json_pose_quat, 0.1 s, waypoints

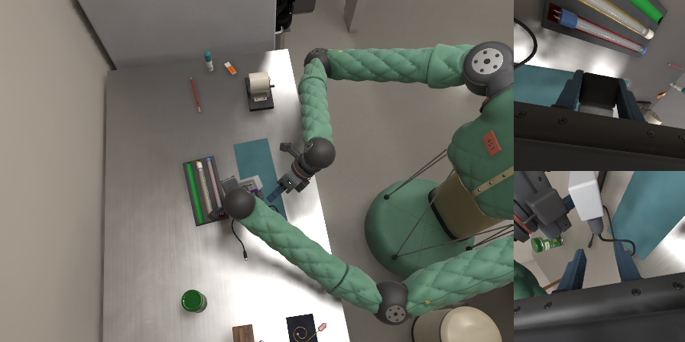R 784 -152 1008, 65 10 -75, -64 -46 -62, 40. L 902 -231 948, 1 -52 -85, 9 -85 52, 45. Camera 943 201 2122, -11 -37 -92, -94 33 -2
{"right": {"position": [0.784, -0.152, 1.008], "rotation": [0.222, -0.810, 0.469, -0.275], "gripper": 0.040}, "left": {"position": [0.902, -0.231, 0.948], "rotation": [0.270, 0.962, 0.046, -0.009], "gripper": 0.045}}

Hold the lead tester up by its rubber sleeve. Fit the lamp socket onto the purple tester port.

{"left": {"position": [0.902, -0.231, 0.950], "rotation": [0.275, 0.960, 0.041, -0.007], "gripper": 0.035}}
